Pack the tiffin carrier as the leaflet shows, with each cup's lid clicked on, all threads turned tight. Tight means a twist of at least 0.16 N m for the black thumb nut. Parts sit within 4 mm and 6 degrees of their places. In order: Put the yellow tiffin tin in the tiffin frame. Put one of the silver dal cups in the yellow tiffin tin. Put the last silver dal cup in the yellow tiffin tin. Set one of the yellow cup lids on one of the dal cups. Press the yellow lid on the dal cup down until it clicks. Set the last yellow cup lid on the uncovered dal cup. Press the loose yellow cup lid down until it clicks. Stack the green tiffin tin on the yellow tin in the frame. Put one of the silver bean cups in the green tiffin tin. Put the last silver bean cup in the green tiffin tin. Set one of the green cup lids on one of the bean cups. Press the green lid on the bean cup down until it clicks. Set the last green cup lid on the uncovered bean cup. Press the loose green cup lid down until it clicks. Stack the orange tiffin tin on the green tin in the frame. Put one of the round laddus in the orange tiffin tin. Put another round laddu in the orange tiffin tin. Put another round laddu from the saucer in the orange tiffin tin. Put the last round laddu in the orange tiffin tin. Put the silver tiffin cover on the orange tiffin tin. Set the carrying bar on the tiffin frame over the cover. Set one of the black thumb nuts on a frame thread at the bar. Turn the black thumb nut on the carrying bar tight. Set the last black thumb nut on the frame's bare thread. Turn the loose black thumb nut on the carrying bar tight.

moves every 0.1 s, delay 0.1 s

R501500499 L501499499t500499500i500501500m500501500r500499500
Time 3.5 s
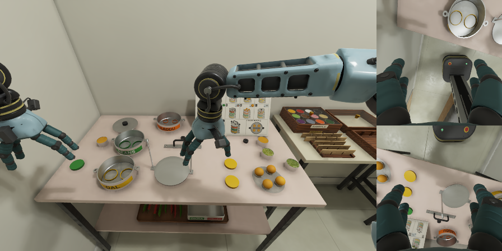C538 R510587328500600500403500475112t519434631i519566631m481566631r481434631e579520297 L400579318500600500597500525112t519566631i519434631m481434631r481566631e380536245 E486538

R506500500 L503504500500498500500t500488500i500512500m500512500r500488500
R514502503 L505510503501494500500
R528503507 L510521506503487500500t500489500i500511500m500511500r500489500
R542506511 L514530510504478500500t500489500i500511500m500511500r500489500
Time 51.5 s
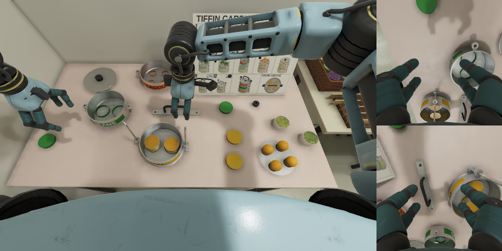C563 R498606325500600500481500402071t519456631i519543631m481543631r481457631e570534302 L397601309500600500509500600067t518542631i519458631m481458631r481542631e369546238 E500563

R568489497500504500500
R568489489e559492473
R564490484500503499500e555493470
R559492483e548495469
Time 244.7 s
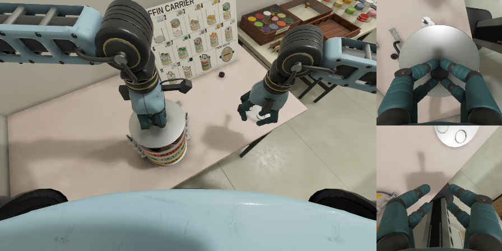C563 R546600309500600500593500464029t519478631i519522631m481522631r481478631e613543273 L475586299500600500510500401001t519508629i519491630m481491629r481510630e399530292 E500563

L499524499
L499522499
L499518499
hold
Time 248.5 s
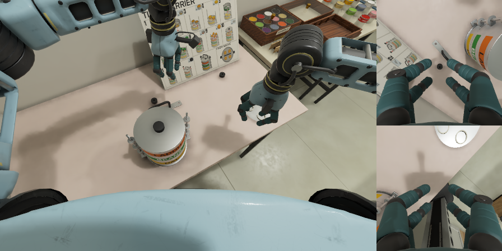C563 R546600309500600500593500464029t519478631i519522631m481522631r481478631e614543273 L481589345500600500475500403024t519520631i519480631m481480631r481520631e419535301 E500563

B504470541
L502499500500500500500 B506462551
B508456560
B509451568
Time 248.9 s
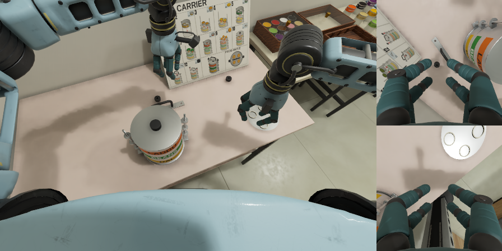C563 R546600309500600500593500464029t519478631i519522631m481522631r481478631e614543273 L481589345500600501475500403024t519520631i519480631m481480631r481520631e418535302 E500563

B510447574
L500500499 B511444578
B511442579
B511442578
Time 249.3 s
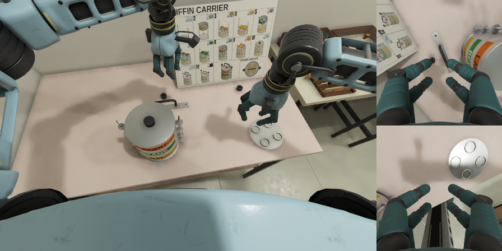C563 R546600309500600500593500464029t519478631i519522631m481522631r481478631e613543273 L481589345500600500475500403024t519520631i519480631m481480631r481520631e418535301 E500563

B511444576
B510448572
B509453566
B508458558
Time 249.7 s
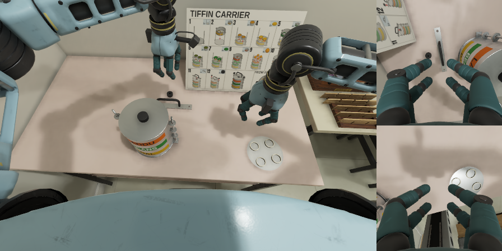C563 R546600309500600500593500464029t519478631i519522631m481522631r481478631e612543273 L481589345500600500475500403024t519520631i519480631m481480631r481520631e417535301 E500563

B506464549
B504472539
B503481527
B502490514
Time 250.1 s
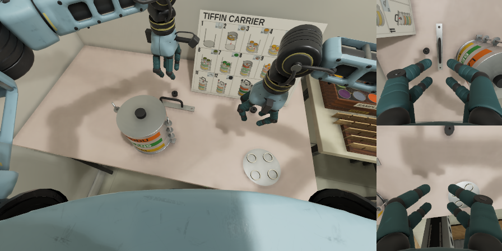C563 R546600309500600500593500464029t519478631i519522631m481522631r481478631e612543271 L481589345500600500475500403024t519520631i519480631m481480631r481520631e417535302 E500563

hold
hold
hold
hold
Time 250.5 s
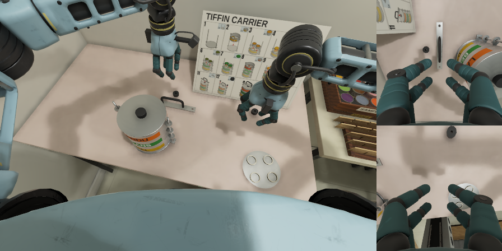C563 R546600309500600500593500464029t519478631i519522631m481522631r481478631e614543273 L481589345500600500475500403024t519520631i519480631m481480631r481520631e418535301 E500563

hold
hold
hold
hold
L498505499
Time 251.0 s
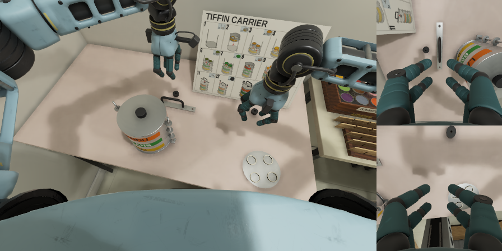C563 R546600309500600500593500464029t519478631i519522631m481522631r481478631e613543272 L481589345500600500475500403024t519520631i519480631m481480631r481520631e418535301 E500563

L498512499
L497522499500499500500
L496530499
L496534500
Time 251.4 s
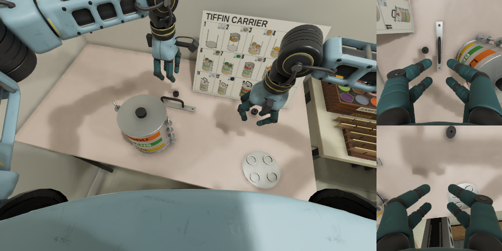C563 R546600309500600500593500464029t519478631i519522631m481522631r481478631e613543273 L481595345500600500476500403024t519520631i519480631m481480631r481520631e417538301 E500563

L496535500500499499500
L497531500
L497524499
L498515499
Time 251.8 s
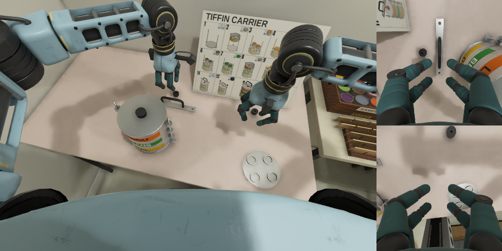C563 R546600309500600500593500464029t519478631i519522631m481522631r481478631e613543272 L480605345500600500476500403024t519520631i519480631m481480631r481520631e417542301 E500563

hold
hold
hold
hold
L499507499
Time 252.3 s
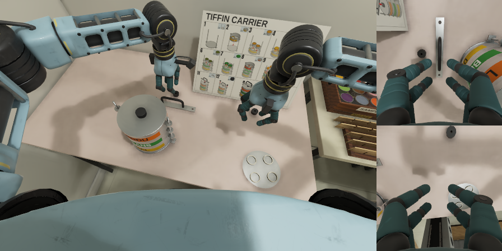C563 R546600309500600500593500464029t519478631i519522631m481522631r481478631e613543272 L479608345500600500476500403024t519520631i519480631m481480631r481520631e417544301 E500563

L499517499
L499529499
L499537499
L499538499
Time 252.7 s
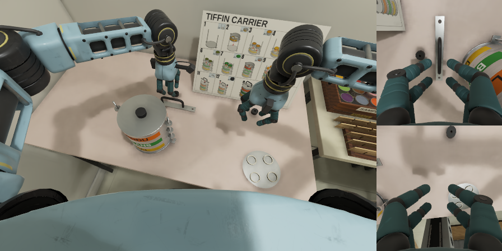C563 R546600309500600500593500464029t519478631i519522631m481522631r481478631e613543273 L479615345500600500477500403024t519520631i519480631m481480631r481520631e417547302 E500563

L499534498
L499527498
L499520498
L499512499
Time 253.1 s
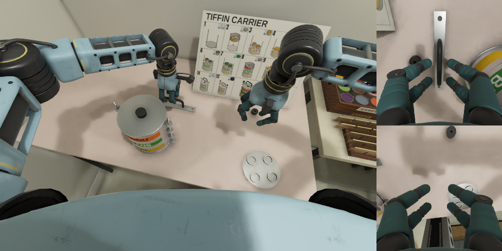C563 R546600309500600500593500464029t519478631i519522631m481522631r481478631e613543272 L479625345500600500476500403024t519520631i519480631m481480631r481520631e418552301 E500563

L499506499
hold
Lt500495500i500505500m500504500r500495500
hold
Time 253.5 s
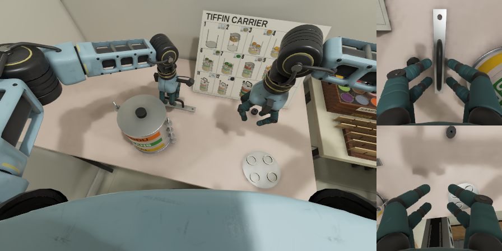C563 R546600309500600500593500464029t519478631i519522631m481522631r481478631e613543272 L479627345500600500476500403023t519519631i519481631m481480631r481520631e419553301 E500563

Lt500495500m500505500
Lt500495500i500505500m500504500r500495500
Lt500495500i500505500m500504500r500496500
Lt500495500i500505500m500504500r500496500
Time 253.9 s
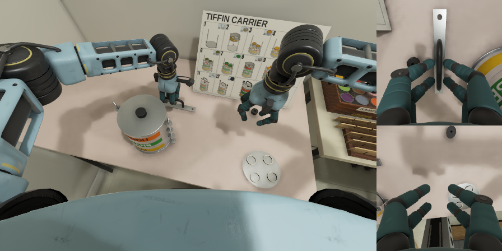C563 R546600309500600500593500464029t519478631i519522631m481522631r481478631e613543273 L479627345500600500476500403010t519512631i519487631m481486631r481514631e419553301 E500563

Lt500495500i500505500m500504500r500495500
Lt500500499i500500499m500504500
Lt500498499i500502499m500501500r500499500
Lt500490496i500514494m500512495r500489495
Lt500483492i500525488m500523488r500478488
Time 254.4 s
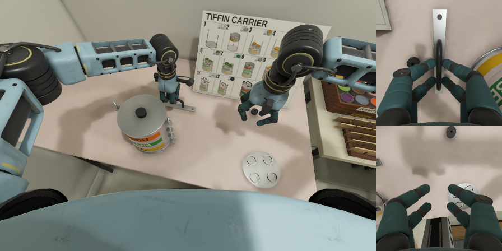C563 R546600309500600500593500464029t519478631i519522631m481522631r481478631e613543273 L479627345500600500476500403006t519510631i519488631m481488631r481511631e419553301 E500563

Lt500479488i500531481m500530481r500470481
Lt500480489m500529482r500471482
hold
Lm500528483r500472483
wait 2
L500490499
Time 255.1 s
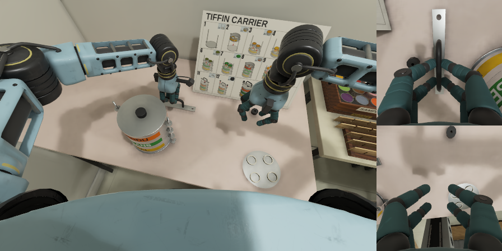C563 R546600309500600500593500464029t519478631i519522631m481522631r481478631e613543272 L479627345500600500476500403003t519509630i519489631m481490630r481509630e419553301 E500563

L500480499
L499464498
L498451497500501500500
L496439494
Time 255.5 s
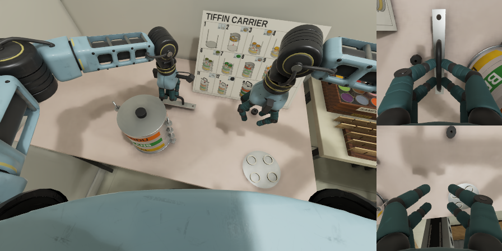C563 R546600309500600500593500464029t519478631i519522631m481522631r481478631e613543272 L479618345500600500476501403003t519509630i519489631m481490630r481509630e417548301 E500563

L495433490500502500500
L492431484500503500500
L488434479500503500500e482469491
L485440472500503500500e479470488
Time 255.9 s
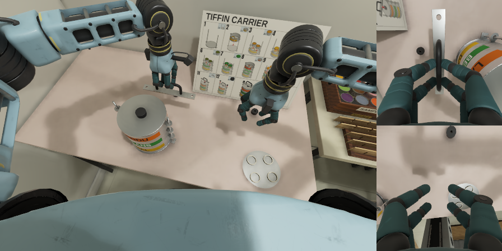C563 R546600309500600500593500464029t519478631i519522631m481522631r481478631e613543272 L477597341501600501474501404003t519509630i519489631m481490630r481509630e412539299 E500563

L482446467500503500500e475475485
L478455460500503500500
L474462454500503500500
L472468449
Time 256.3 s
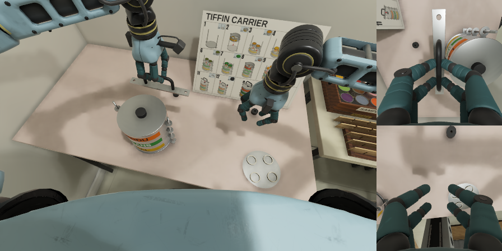C563 R546600309500600500593500464029t519478631i519522631m481522631r481478631e613543272 L472582331501600502471502404003t519509630i519489631m481490630r481509630e405533295 E500563

L471472448499502501500
L474479453499502501500
L479487461
L486500474
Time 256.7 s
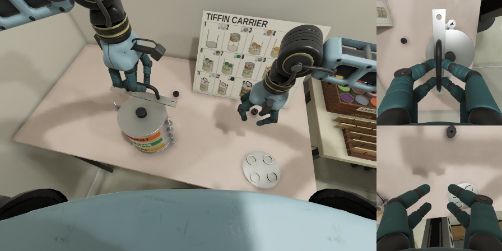C563 R546600309500600500593500464029t519478631i519522631m481522631r481478631e614543273 L462573314501600503468503405003t519509630i519489631m481490630r481509630e392530285 E500563

L492509485
L496511493
hold
hold
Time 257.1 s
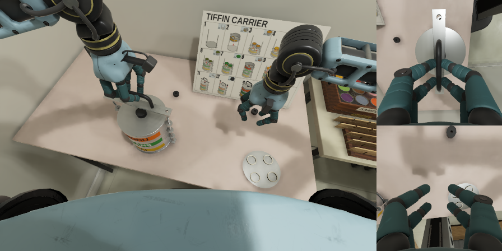C563 R546600309500600500593500464029t519478631i519522631m481522631r481478631e613543273 L460576311501600502468502405003t519509630i519489631m481490630r481509630e389532283 E500563

hold
hold
Lt500482491i500531481m500528482
L500503499
L500508499500501499500
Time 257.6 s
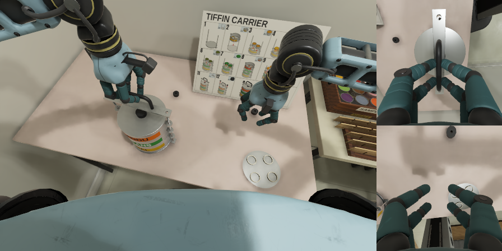C563 R546600309500600500593500464029t519478631i519522631m481522631r481478631e613543273 L460577311501600502468502405003t519509630i519489631m481490630r481509630e389532283 E500563

L500514499
L499517499e497504498
L499517499
L500515499
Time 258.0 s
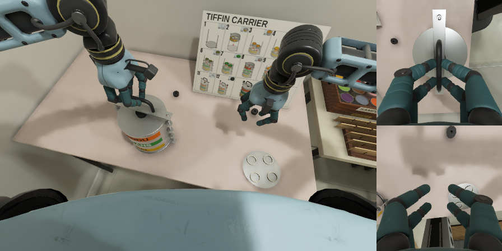C563 R546600309500600500593500464029t519478631i519522631m481522631r481478631e613543273 L460582311501600501467502405003t519509630i519490631m481490630r481509630e388533283 E500563

L500511499
hold
hold
hold
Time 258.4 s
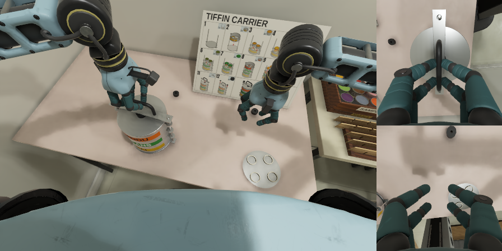C563 R546600309500600500593500464029t519478631i519522631m481522631r481478631e613543273 L460585311501600502467502405003t519509630i519490631m481490630r481509630e388534283 E500563

hold
L500500498t500490496i500517492m500515493r500485493
Lt500499500i500499500m500499500r500499500
Lt500502500i500498500m500498500r500502500
L500500499t500504500i500496500m500496500r500504500
Lt500509500i500493500m500493500r500509500
Lt500509500i500492500m500491500r500509500
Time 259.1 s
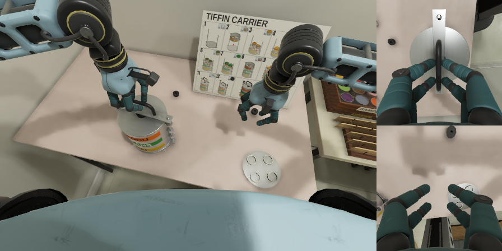C563 R546600309500600500593500464029t519478631i519522631m481522631r481478631e613543273 L460585311501600502467502405013t519514631i519485631m481485631r481514631e388534283 E500563

Li500495500m500495500r500506500
hold
hold
hold
L500491499
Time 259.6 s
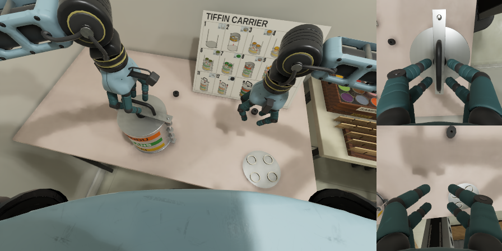C563 R546600309500600500593500464029t519478631i519522631m481522631r481478631e613543273 L460585311501600502467502405024t519520631i519480631m481480631r481520631e388534283 E500563

L500482500501499500500t500506500i500494500m500493500r500507500
L501474503500494500500t500507500i500493500r500508500
L503472508500486500500
L507479519500477500500m500497500
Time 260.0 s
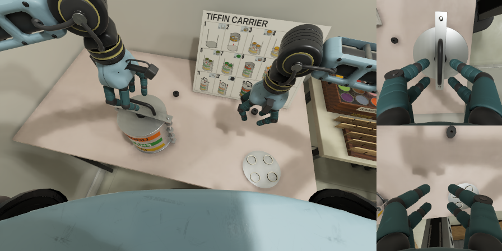C563 R546600309500600500593500464029t519478631i519522631m481522631r481478631e613543273 L461578312501600502473502404036t519527631i519474631m481474631r481526631e389532283 E500563

L511489529500469499500
L513501536499462499500i500499500
L514509538499457499500e523497518
L513515537499454500500
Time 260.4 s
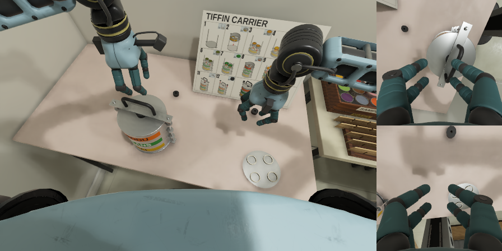C563 R546600309500600500593500464029t519478631i519522631m481522631r481478631e613543273 L465576322501600501511501401038t519527631i519473631m481473631r481528631e395530289 E500563

L513517534500453500500
L512518532501453500500
L511519530501453500500
L510520529501452499500
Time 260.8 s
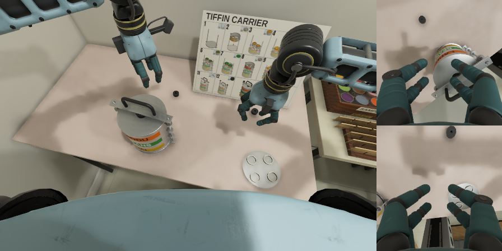C563 R546600309500600500593500464029t519478631i519522631m481522631r481478631e613543273 L468581332501600500555500416038t519527631i519473631m481473631r481528631e401530293 E500563

L510520528501452499500
L510520527500452499500
L509521527500453500500e522504511
L509522526500453500500
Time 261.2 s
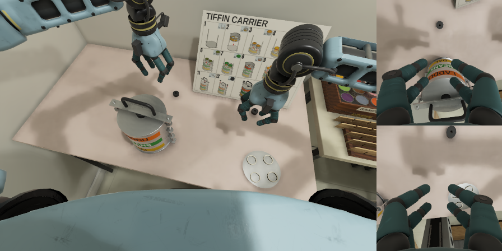C563 R546600309500600500593500464029t519478631i519522631m481522631r481478631e613543273 L472588343501600500593499462038t519527631i519473631m481473631r481528631e409533298 E500563

L509524525501453500500
L509526524501452500500
L508527523501452500500
L508529522500452500500
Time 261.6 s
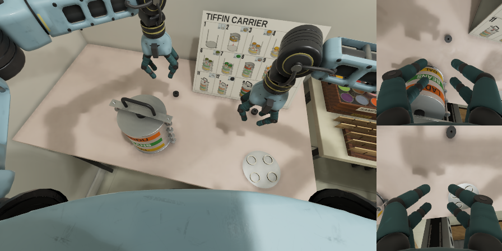C563 R546600309500600500593500464029t519478631i519522631m481522631r481478631e613543273 L475597351500600500599500515038t519527631i519473631m481473631r481528631e417536301 E500563

L507532521500453500500
L507537520500453500500
L506541518501453500500
L505546514501455500500
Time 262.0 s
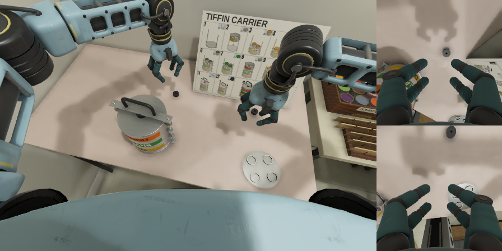C563 R546600309500600500593500464029t519478631i519522631m481522631r481478631e613543272 L478608358500600499578500563038t519527631i519473631m481473631r481528631e425541303 E500563

L504549510501459500500
L502544506501469500500
L501536502501481500500
L499522500
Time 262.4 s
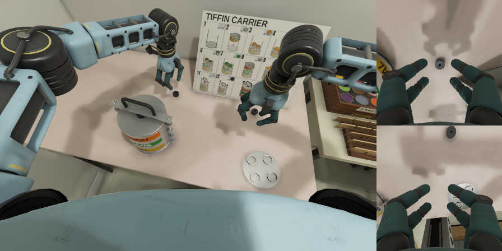C563 R546600309500600500593500464029t519478631i519522631m481522631r481478631e613543272 L479622361500600499549500587038t519527631i519473631m481473631r481528631e430549304 E500563

L499511499
hold
hold
L499500499500500500500
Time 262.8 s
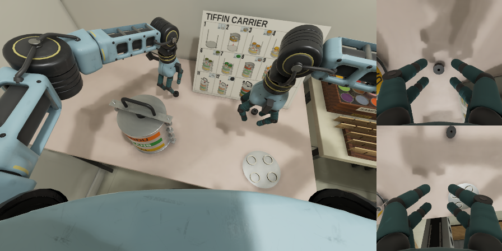C563 R546600309500600500593500464029t519478631i519522631m481522631r481478631e613543272 L479625361500600500546500589038t519527631i519473631m481473631r481528631e431550304 E500563

hold
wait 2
L500507498
L500515498
L499522498
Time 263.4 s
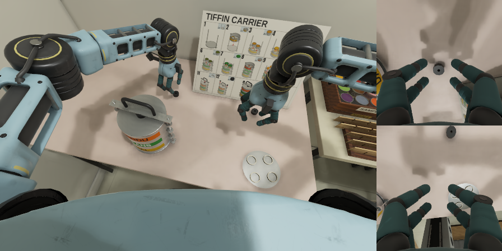C563 R546600309500600500593500464029t519478631i519522631m481522631r481478631e613543272 L479627361500600500546500589038t519527631i519473631m481473631r481528631e432551304 E500563

L498524498
L498523498
L499519499
hold
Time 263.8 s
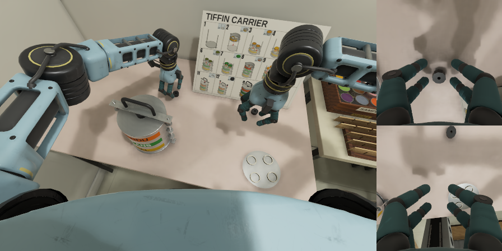C563 R546600309500600500593500464029t519478631i519522631m481522631r481478631e613543272 L479634361500600500546500589038t519527631i519473631m481473631r481528631e433555304 E500563

L500505499
hold
Lt500495500i500505500m500505500r500495500
Lr500490500
